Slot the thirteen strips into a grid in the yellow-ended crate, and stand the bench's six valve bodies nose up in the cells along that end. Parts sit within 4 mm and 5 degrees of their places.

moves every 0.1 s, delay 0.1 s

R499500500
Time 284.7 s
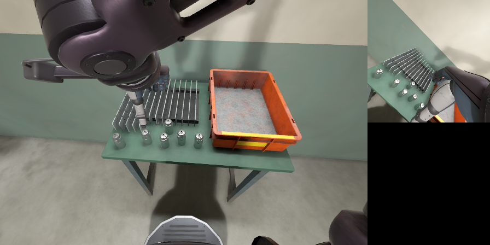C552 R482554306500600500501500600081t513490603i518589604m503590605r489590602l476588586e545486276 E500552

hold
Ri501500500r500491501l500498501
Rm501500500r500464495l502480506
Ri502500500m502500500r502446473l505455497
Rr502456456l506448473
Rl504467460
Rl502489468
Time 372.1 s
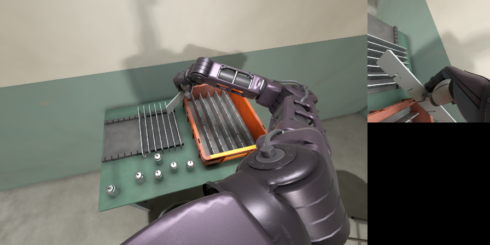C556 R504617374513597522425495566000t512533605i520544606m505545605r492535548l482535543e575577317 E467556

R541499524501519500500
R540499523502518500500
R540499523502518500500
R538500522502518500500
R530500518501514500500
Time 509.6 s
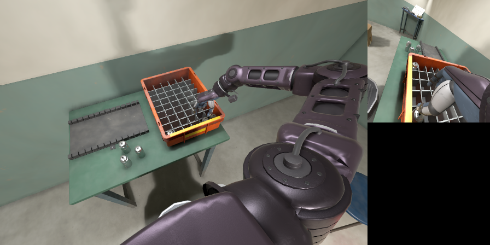C556 R516629347494597477401498516028t513511605i513567605m505536562r491534555l482533547e583559315 E467556

R449500473499497500500l500500501
R450500473500498500500l500500501e478504517
R451500473500498500500l500500501
R451500474500498500500
R450501473500498500500
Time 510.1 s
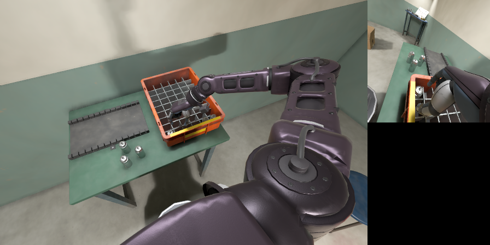C556 R490629334496597476401499511028t513511605i513567605m505536562r491534556l482533549e571563324 E467556

R450501473500498500500l501500501
R451500473500498500500e459506517
R451500473500498499500
R450500473500498499500
R450500474500498500500
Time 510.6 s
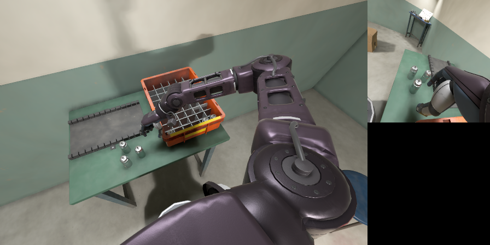C556 R464629320498597476400500507028t513511605i513567605m505536562r491534556l482533550e549567332 E467556

R451501474
R455509475500498500500
R459519477
R471525484500499500500e468517494
R485525491e482514494
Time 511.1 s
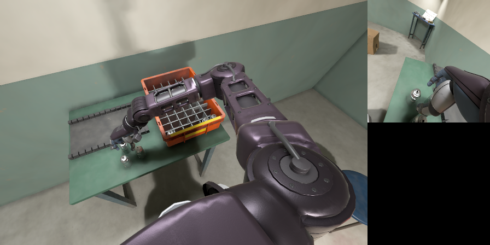C556 R441635308499597476400500504028t513511605i513567605m505536562r491534556l482533550e526575332 E467556

R496518497e494510496
R500508499e499506498
Re500501500
hold
hold
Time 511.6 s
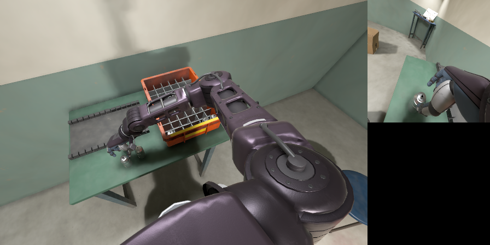C556 R439641307499597476400500504028t513511605i513567605m505536562r491534556l482533550e524577331 E467556

R499508499
R499517499
R500522499
R500520499
R500513499
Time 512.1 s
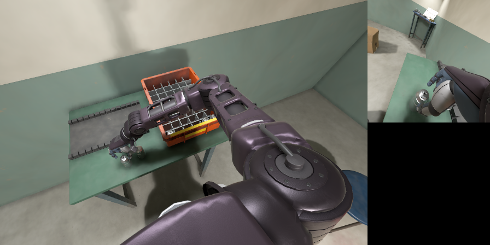C556 R439648307499597476400500504028t513511605i513567605m505536562r491534556l482533550e523582329 E467556

hold
hold
Rt500505500i500495500
hold
Rt500505500i500495500
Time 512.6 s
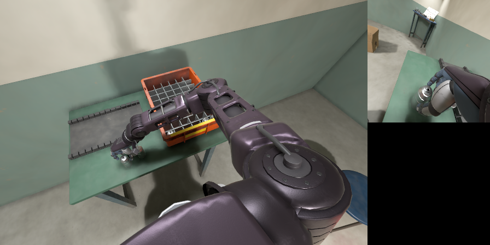C556 R439650307499597476400500504025t513513605i513565605m505536562r491534556l482533550e523582329 E467556

Rt500504500i500495500
Rt500504500i500495500
Rt500504500i499500500
Rt500503499i500497499
Rt500510498i501488498m500500499r500500498l500500499
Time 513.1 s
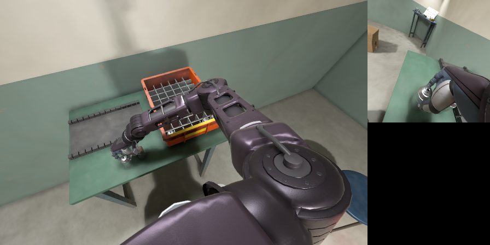C556 R439650307499597476400500504019t513518605i512562605m506536562r491534556l482533550e523582329 E467556

Rt501517496i503480495m500500497l500500498
Rt502520495i503479494r500500497
R499498499t502522494i503479493m500500497l501500498
R499490499m500500497r500500498l501500498
R499478498r500500498
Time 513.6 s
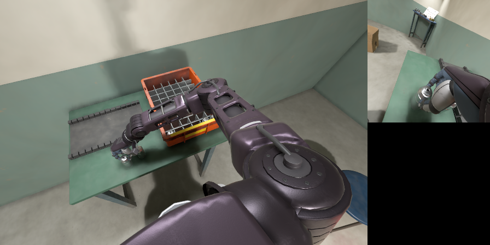C556 R439648307499597476400500504017t513518605i513559605m506536558r491534553l483533547e523582329 E467556

R500463499m500500497r500500498l500500498
R500451499e506473510
R500446498m500500497r500500498l500500498e505470510
R502445500e506469509
R513452506e518471508
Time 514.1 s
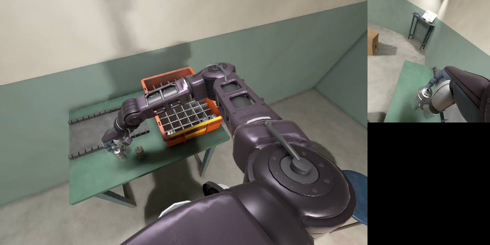C556 R439625307499597476400500504017t512518605i513559605m506536554r492534550l482534544e526569334 E467556

R526462513500501500500m500501499r500501498l500501499e532474506
R538478519500502500500
R545491523500502500500
R547498524499502500500
R548500524500502500500
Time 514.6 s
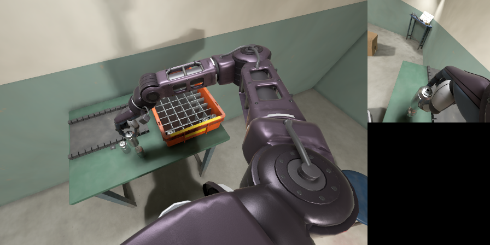C556 R458614318498597476400499507017t512518605i513559605m506537553r492535548l482534543e548561333 E467556

R548500525500503499500
R548499525500503499500
R547499525500502500500
R548500525500502500500e539491480
R547500524500502499500
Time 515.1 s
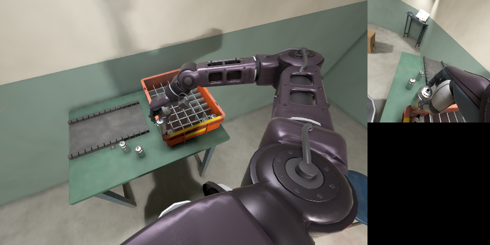C556 R484614331496597476401499512017t512518605i513559605m506537553r492535548l482534543e571558324 E467556

R547499525500502499500
R547499525500502500500
R547500524500503500500
R544502523
R539505521500502499500
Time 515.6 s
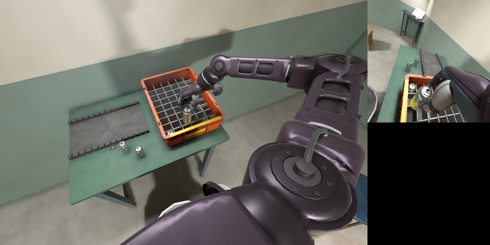C556 R509615344495597476401499516017t512518605i513559605m506537553r492535548l482534543e584556314 E467556

R526513514
R512521506
R503526501
R500526499
R499524498
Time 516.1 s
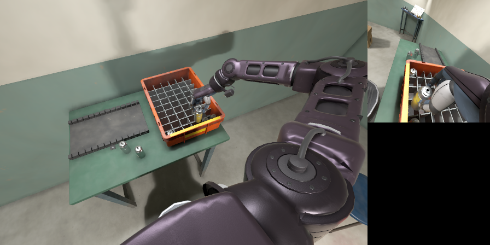C556 R516626348496597476401500517017t512518605i513559605m506537553r492535548l482534543e584558314 E467556

R499520498
R499511499
R500503499
hold
hold
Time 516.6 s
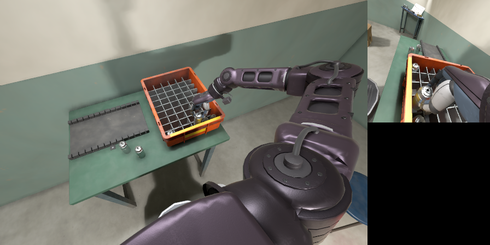C556 R516632348496597476401500517017t512518605i513559605m506537553r492535548l482534543e583560315 E467556

R498503498t503522494r500501499l500501499
R498507498499500499500
R498510498
R499512499
R499515500
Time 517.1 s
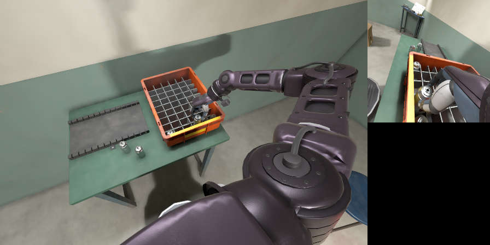C556 R516636348496597475401501517017t513518605i513559605m506537553r492535547l482535543e581562316 E467556

R499518500e493505505
R499519500
R499518500
R499515499
R500510499
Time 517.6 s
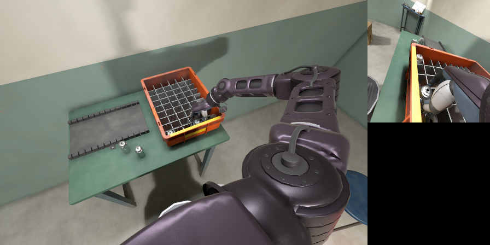C556 R516645348496597475401501517017t513518605i513559605m506537553r492535547l482535543e578565318 E467556

R499505499
R499501499
hold
hold
Rt501512498i501490498
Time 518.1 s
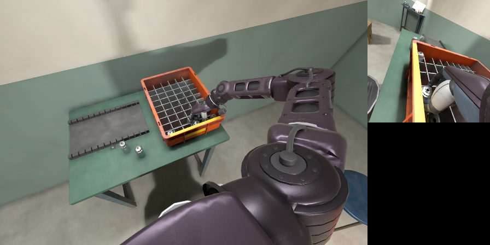C556 R516647348496597475401501517017t513518605i513559605m506537553r492535547l482535543e577566319 E467556

Rt499500500i500499500
Rt500498500i500502500
Rt500497500i500503500
hold
hold
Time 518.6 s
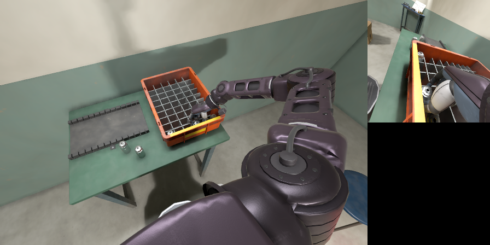C556 R516647348496597475401501517021t514516605i513561605m506537553r492535547l482535543e577566319 E467556

R500497499
R500491499t500498500i500501500
R499480499
R498468499m500500501r500500501l500499501
R492463497t499496500i500505500m500499505r500498503l501498502
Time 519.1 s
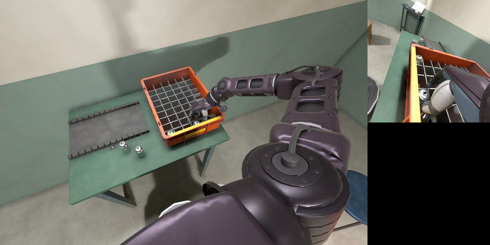C556 R516639348496597475401501517023t514514605i513562605m506537553r492535547l482535543e580562317 E467556

R479465493m500499506r500499505l500498504
R465475489500498500500m500499506l500499503
R454488486m500500505r500500502l500501503
R448498484500497500500r500500502l501500504e475503518
R447501483500497500500e468502521
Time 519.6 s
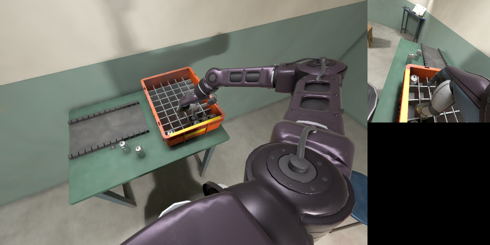C556 R497629343497597475401501514028t513511605i513567605m506536561r492534552l482534548e574561322 E467556

R447500484500498500500r500500502e465505520
R448500483500498500500r500500502e464505518
R447500482500497501500
R447501483
R447501483501498500500
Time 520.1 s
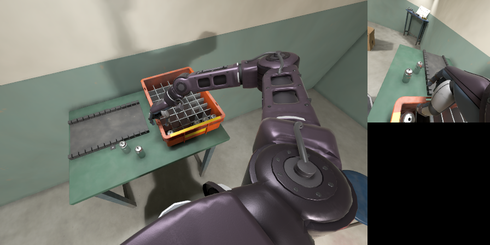C556 R470629334498597475400501510029t513511605i513567605m506536562r492534555l482533550e554564331 E467556

R448500483501497500500
R447500483e451502508
R447501483500498501500
R451507484501498501500
R457518485501498500500
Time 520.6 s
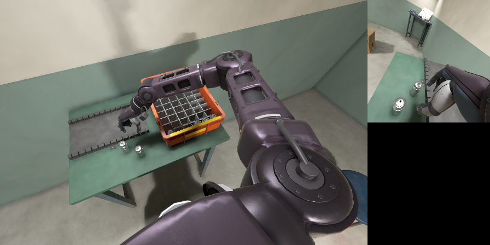C556 R443630326499597475400501505029t513511605i513567605m506536562r492534555l482533550e530566334 E467556

R468525489
R483525493500499501500
R494518497
R499509499
R500502499
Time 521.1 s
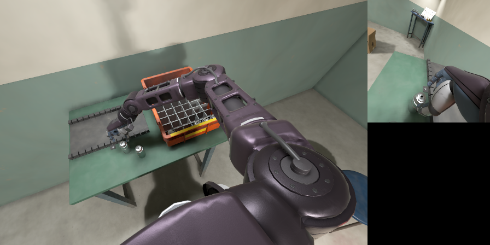C556 R434641324499597475400500503029t513511605i513567605m506536562r492534555l482533550e519574332 E467556

hold
hold
R500508499
R500517499e495506497
R499522498e494510495
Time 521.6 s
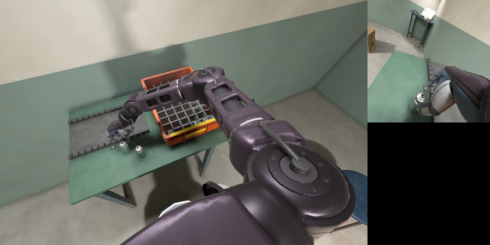C556 R434644324499597475400500504029t513511605i513567605m506536562r492534555l482533550e518575331 E467556

R499519498501500500500e495511495
R499512498
R500504499
hold
Rt500505500i500495500
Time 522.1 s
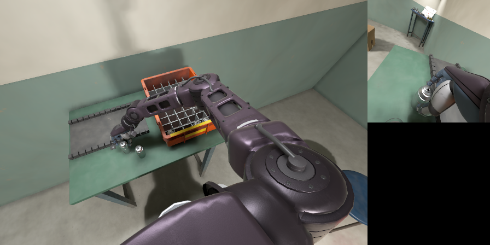C556 R434650323499597476400500504029t513511605i513567605m506536562r492534555l482533550e517579329 E467556

hold
Rt500505500i500495500
Rt500505500i500495500
Rt500505500i500495500
Rt500505500i500499500
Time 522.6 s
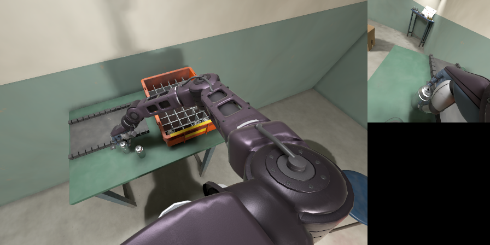C556 R434650323499597476400500504019t513517605i513561606m506536562r492534555l482533550e517579329 E467556

Rt500503499i500496499
Rt500510497i501488497m500500499r500500499l500500499
Rt501518495i502480494m500500497r500500497l500500498
Rt502521494i503479493
R499498499i503479494m500500497l500500498
R499489499m500500497r500500498l501500498
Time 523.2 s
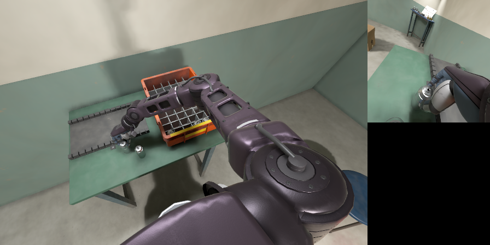C556 R434650323499597476400500504017t513519604i512559605m506536559r492534552l482533548e517579329 E467556

R499478499t502521494r500500498
R500463499m500500497r500500498l500500498
R500452498
R500445498m500500497r500500498l500500498
R502446499e509467508
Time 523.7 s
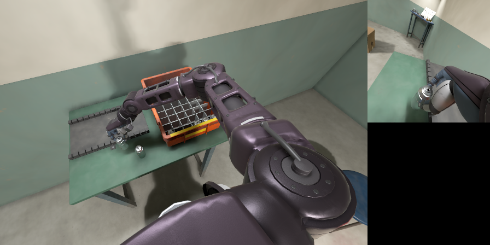C556 R434634323499597476400500504016t513519604i512559605m506536555r492534550l482533546e521567333 E467556

R513451503e520470507
R527461506500501499500m500501499r499501499l500501499e530474506
R541476511500503500500
R549490513499503500500
R551497514499503500500
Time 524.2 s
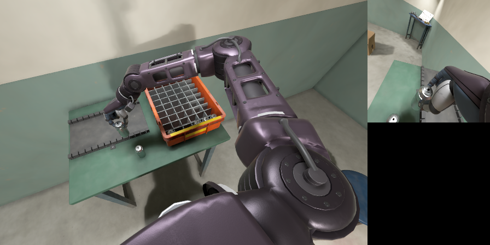C556 R447614327498597477400500506017t513519604i512559605m506537553r491535548l482534544e538556335 E467556

R552500514t501521494r500501499l500501499
R551500513500502499500e549497488
R552500513500503499500e547497485
R551499513500503500500e546497482
R552499514500503500500e543497480
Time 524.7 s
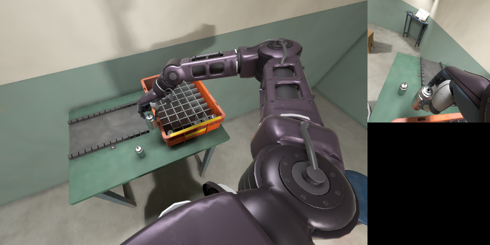C556 R474615335497597476401500511017t512519604i512559605m506537553r491535547l482535543e564556328 E467556

R551499514500503499500
R551500514500503499500
R547502513
R541505511500502500500
R527513507
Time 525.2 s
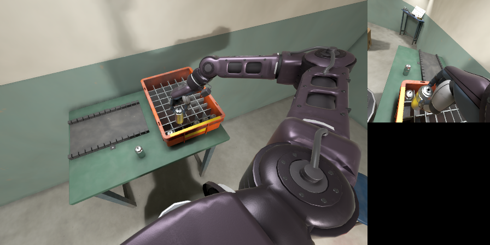C556 R500615342496597476401500516017t512519604i512559605m506537553r491535547l482535543e581555318 E467556

R513521503
R503525500500500499500
R500526499
R500524499
R500520499
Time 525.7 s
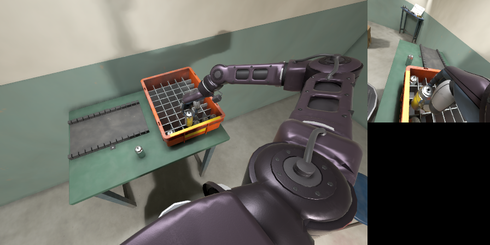C556 R506627344496597476401500517017t512519604i512559605m506537553r491535547l482535543e580559318 E467556

R499511498
hold
R499499499
hold
R499499499
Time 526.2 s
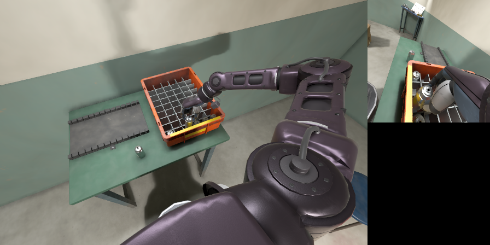C556 R506631344496597476401500517017t512519604i512559605m506537553r491535547l482535543e579560318 E467556

R499503498499500500500
R499507497
R499510498499500500500
R499512499
R499515500
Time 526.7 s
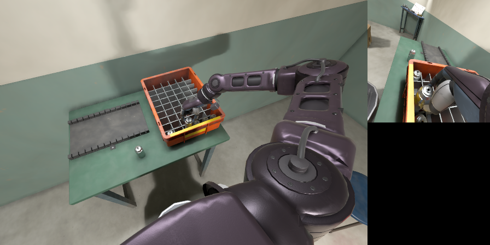C556 R506635343496597475401500517017t512519604i512559605m506537553r491535547l482535543e578562319 E467556

R499518500e493506504
R499519500e493505504
R499519499
R499515499
R500511499
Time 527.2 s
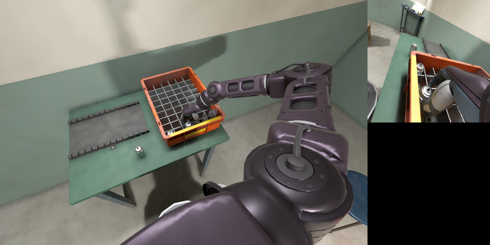C556 R506645343496597475401501517017t512519604i512559605m506537553r491535547l482535543e574565321 E467556

R500505499
hold
hold
R499499500
hold
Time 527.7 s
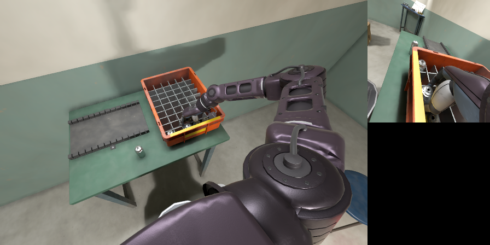C556 R506647344496597475402501517017t512519604i512559605m506537553r491535547l482535543e574566321 E467556

hold
hold
R500500498t502517496i503482495r500501500
Rt501507499i501492499
Rt500499500i500501500r500499500
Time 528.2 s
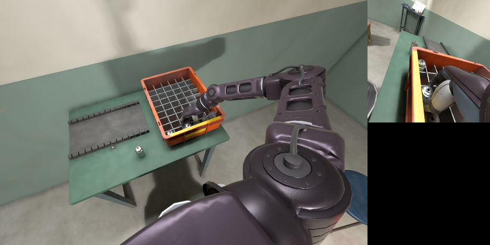C556 R506647344496597475402501517017t512519604i512559605m506537553r491536547l482535543e574566321 E467556

Rt500497500i500503500r500499500
R499500499t500497500
hold
hold
R499495499
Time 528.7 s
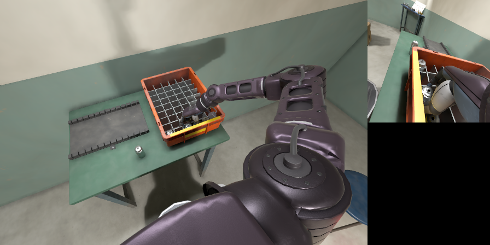C556 R506647344496597475402501517022t512516604i512563605m506537553r492535547l482535543e574566321 E467556

R499489498
R499478499
R499468498t500497500i500503500m500499504r500499502l500500502
R491463495500498500500t500495500i500505500m500499506r500499505l500498504
R481464490500494500500t501496500m500499506l500499503
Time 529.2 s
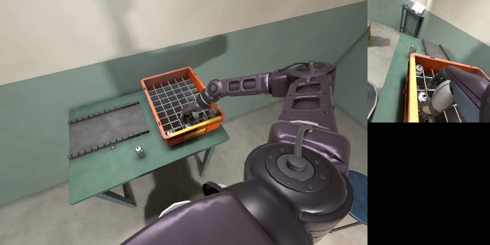C556 R505637343496597475401501517023t512514604i512564605m506537555r492534548l482535544e577561320 E467556

R467476484500490500500i501503500m500500505l501498504
R456491479500487500500m499500504r500500502l501499503e473500518
R451500476500485500500
R451501476500485500500r500500502
R451501475500485501500l500500501
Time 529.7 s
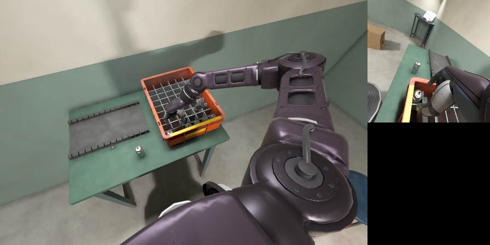C556 R486629334502597475400501496028t513511604i513568605m505536562r492534553l482533549e563561328 E467556

R451501475500485501500r500500502l500500501
R451501475501484500500e449506514
R451502476501485500500e449506510
R455511477501486500500e451511505
R462522480500489501500e456518500
